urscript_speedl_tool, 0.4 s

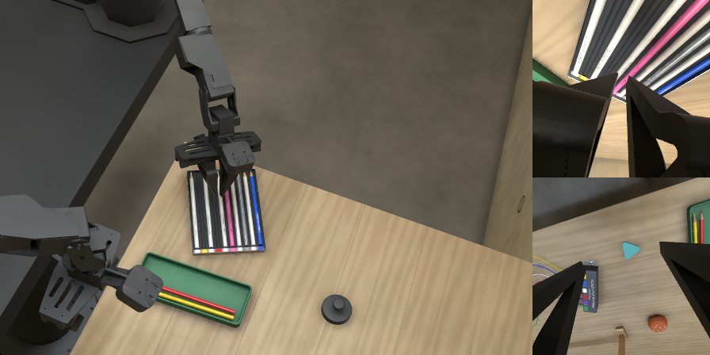R -153 1020 480, -3 100 -2, 36 3 93, 66. L 39 1147 775, 8 92 -39, 92 8 38, 9. Camera 1212, 9 81 58, 99 -11 0

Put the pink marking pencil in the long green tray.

speedl(in_tool([0.000, 0.000, 0.000, 0.00, 0.00, 0.00]), a=5) # right
rq_move(0) # right
speedl(in_tool([0.080, 0.082, 0.024, 0.07, 0.07, 0.67]), a=5) # left
rq_move(221) # left
